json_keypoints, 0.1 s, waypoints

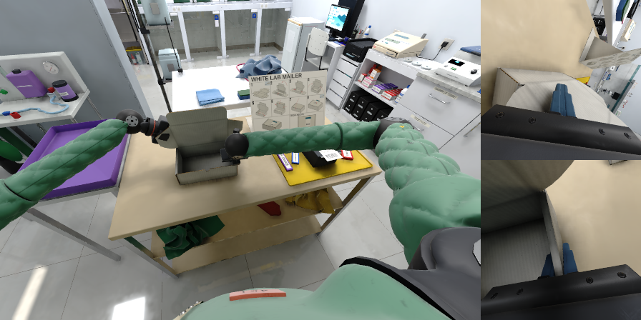R 685 -121 843, 50 -2 -86, -4 -100 0, 10. L 774 71 944, 12 -80 -59, 10 -58 81, 0. Base. Head -14 47. Camera 137 -19 1443, 66 -16 -74, -24 -97 0
{"right": {"points": [624.4, -119.0, 946.8, 685.4, -106.3, 843.2, 684.2, -136.1, 843.1]}, "left": {"points": [759.2, 167.3, 1015.2, 774.6, 65.7, 952.4, 772.6, 77.3, 936.3]}, "base": [0.0, 0.0, 0.000], "head": [-0.243, 0.821]}

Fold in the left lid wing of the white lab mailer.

{"right": {"points": [624.3, -117.4, 935.3, 688.6, -107.0, 833.6, 687.0, -135.3, 833.6]}, "left": {"points": [740.8, 189.4, 1018.7, 756.7, 87.1, 957.0, 754.5, 99.9, 939.2]}, "base": [0.1, 0.1, 0.000], "head": [-0.235, 0.817]}
